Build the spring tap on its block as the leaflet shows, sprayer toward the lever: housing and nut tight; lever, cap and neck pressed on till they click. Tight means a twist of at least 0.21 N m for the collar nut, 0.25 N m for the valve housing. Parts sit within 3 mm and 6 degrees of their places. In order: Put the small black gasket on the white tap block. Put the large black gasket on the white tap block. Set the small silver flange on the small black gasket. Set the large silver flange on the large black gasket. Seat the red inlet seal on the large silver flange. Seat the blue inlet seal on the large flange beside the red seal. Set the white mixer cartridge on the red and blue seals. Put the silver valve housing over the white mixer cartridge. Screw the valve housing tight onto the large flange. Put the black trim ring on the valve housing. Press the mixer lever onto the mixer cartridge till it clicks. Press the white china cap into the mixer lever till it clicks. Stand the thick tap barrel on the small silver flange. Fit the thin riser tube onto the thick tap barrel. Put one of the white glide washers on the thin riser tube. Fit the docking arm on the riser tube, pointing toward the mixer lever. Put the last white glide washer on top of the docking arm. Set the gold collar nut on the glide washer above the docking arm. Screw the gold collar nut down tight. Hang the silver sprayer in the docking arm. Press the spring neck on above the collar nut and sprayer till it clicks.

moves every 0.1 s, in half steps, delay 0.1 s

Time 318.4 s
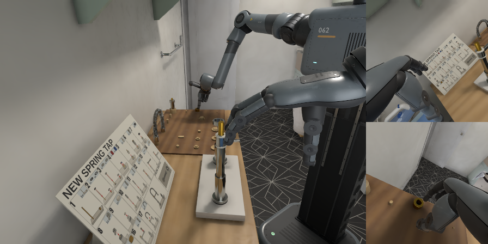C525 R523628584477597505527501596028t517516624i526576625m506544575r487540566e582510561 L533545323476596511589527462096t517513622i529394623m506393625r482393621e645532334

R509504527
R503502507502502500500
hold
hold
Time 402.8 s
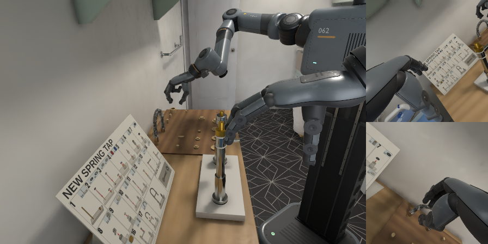C525 R486582478479598504403479512031t517524623i526571624m506571624r487541566e563505546 L533545323475596511589527462096t517513622i529394623m506393625r482393621e645532334

R445530576502502508500
R445530576502504508500
R445530576500504508500
R450528569500502508500
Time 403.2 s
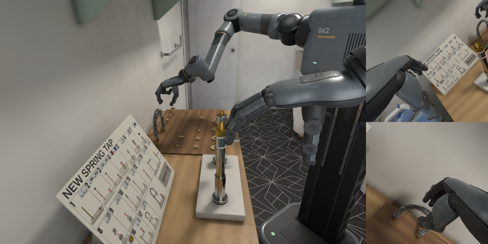C525 R473589495474596505405473514035t517521623i526572625m506573625r487540567e565507548 L533545323475596511589527462096t517513622i529394623m506393625r482393621e645532334

R460522555501502506500
R471514538501502504500
R486506521501500504500
hold
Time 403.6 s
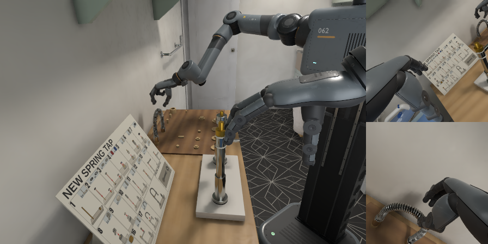C525 R467593504471595506406470514035t517521623i526572625m506573625r487540567e565508548 L533545323476596511589527462096t517513622i529394623m506393625r482393621e645532334

hold
hold
R493522495e486510489
R486542490
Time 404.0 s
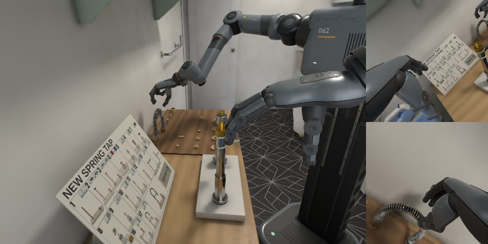C525 R466595504470595506406470514035t517521623i526572625m506573625r487540567e563509547 L534545323475596511589527462096t517513622i529394623m506393625r482393621e645532334

R484542489
R487536494
R493520495
hold
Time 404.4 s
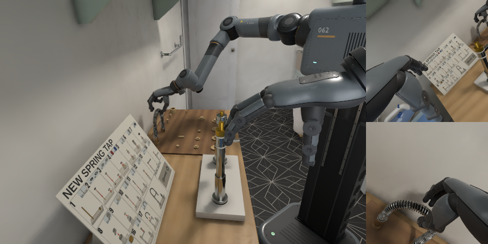C525 R463603502470595506406470514035t517521623i526572625m506573625r487540567e560515544 L533545323476596511589527462096t517513622i529394623m506393625r482393621e645532334

hold
Rt500503500i500498500m500497500
Rt500505500i500495500m500495500
Rm500495500
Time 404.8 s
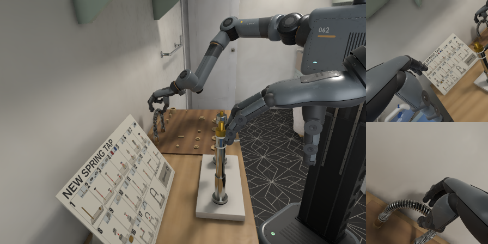C525 R463602502470595506406470514031t517523623i526571625m506571625r487540567e560515544 L533545323475596511589527462096t517513622i529394623m506393625r482393621e645532334

Rt500504500i500495500m500495500
Rt500503500i500495500m500495500
Rt500503500i500495500m500495500
Rt500503500i500495500m500495500
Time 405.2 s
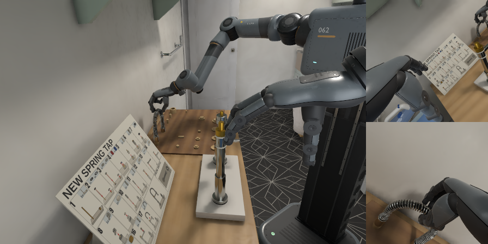C525 R463602502470595506406470514021t517527623i525565625m506565625r487540567e560515544 L533545323475596511589527462096t517513622i529394623m506393625r482393621e645532334

Rt500503500i500495500m500495500
Rt500505499i500497499m500497499
Rt502520494i499491497m500491496r500500498
Rt504533486i499486494m500486492r500500497
Rt504535484i499483493m500484491
Rt505535484i499482493m500482491r500500497
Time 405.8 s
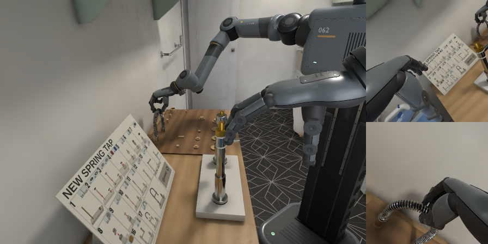C525 R463602502470595506406470514016t517530623i525562624m506562624r487540564e560515544 L533545323476596511589527462096t517513622i529394623m506393625r482393621e645532334

Rr500500497
hold
Rr500500497
hold
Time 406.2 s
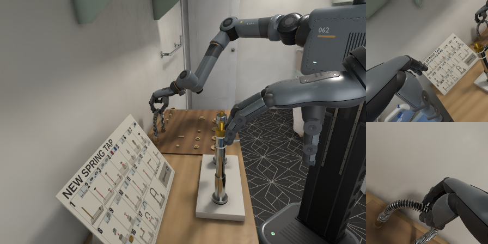C525 R463602502470595506406470514015t517531623i525562624m506562624r487540560e560515544 L533545323476596511589527462096t517513622i529394623m506393625r482393621e645532334

hold
R500480500i498481493r500501498
R500460500
R502450500
R505444495t505534485r500501498
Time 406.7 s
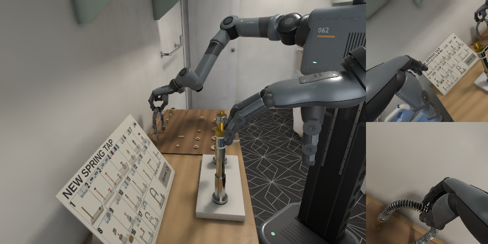C525 R463597502470595506406470514015t517531623i525562625m506562624r487541558e562511546 L533545323476596511589527462096t517513622i529394623m506393625r482393621e645532334

R517440474
R532442453
R539442438
R544438430
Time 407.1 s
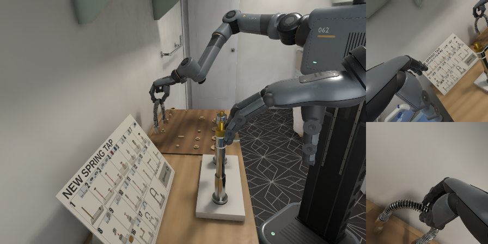C525 R468585495470595506406469514015t517531623i525562625m506562624r487542556e564506547 L533545323476596511589527462096t517513622i529394623m506393625r482393621e645532334

R547438428
R547438428500502500500
R545438428
R545438428
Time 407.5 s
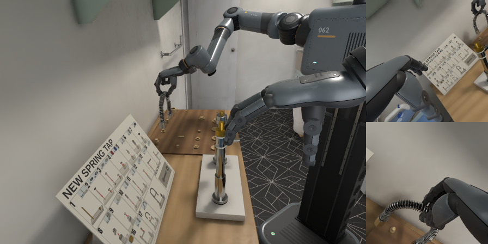C525 R478571479470595506406469515015t517531623i525562625m506562624r487542556e563504546 L533545323476596511589527462096t517513622i529394623m506393625r482393621e645532334

R545438428500500498500
R547438428e477498474
R547436428e474496470
R545436428500500500500e468502463
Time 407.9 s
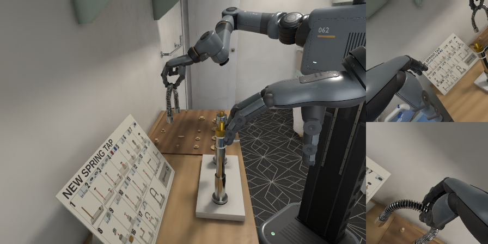C525 R488557463470595506406470515015t517531623i525562625m506562624r487542556e558503541 L533545323476596511589527462096t517513622i529394623m506393625r482393621e645532334

R545438428e465504458
R545440428e464500452
R544440430
R546438430
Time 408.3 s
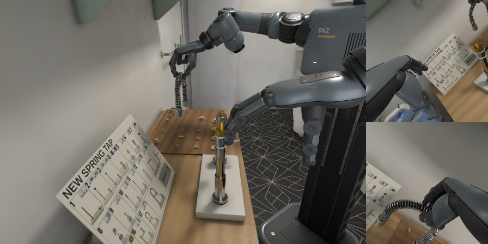C525 R498544447470595506406470515015t517531623i525562625m506562624r487542556e550504530 L533545323476596511589527462096t517513622i529394623m506393625r482393621e645532334

R545438428498502500500
R545438428
R547444426e475476421
R550452421e484452418
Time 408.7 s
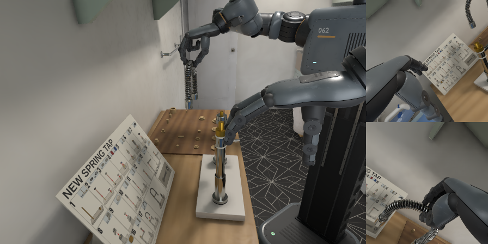C525 R508530431470595505406469517015t517531623i525562625m506562624r487542556e543502514 L533545323476596511589527462096t517513622i529394623m506393625r482393621e645532334

R551470417e492444416
R554486412500498498500e501440410
R552502413502498498500e509442411
R548514420e516448415
